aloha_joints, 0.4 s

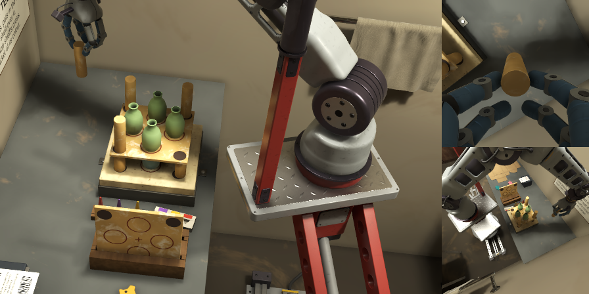R joints -45 49 73 0 57 9, 712 488 1021, 1 0 -100, 81 59 1, 24, tips 19 -20 147, 18 20 147, -18 15 145, -18 -13 145. Torso joints 511. Base. Camera -679 616 2054, 66 -25 -70, -27 -96 9
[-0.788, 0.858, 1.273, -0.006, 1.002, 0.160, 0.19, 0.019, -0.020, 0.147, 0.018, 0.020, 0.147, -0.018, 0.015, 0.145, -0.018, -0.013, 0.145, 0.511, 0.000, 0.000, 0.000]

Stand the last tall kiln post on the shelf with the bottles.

[-0.808, 0.645, 1.462, -0.006, 1.029, 0.180, 0.07, 0.019, -0.018, 0.146, 0.018, 0.016, 0.146, -0.018, 0.018, 0.146, -0.018, -0.017, 0.146, 0.511, 0.000, 0.000, 0.000]
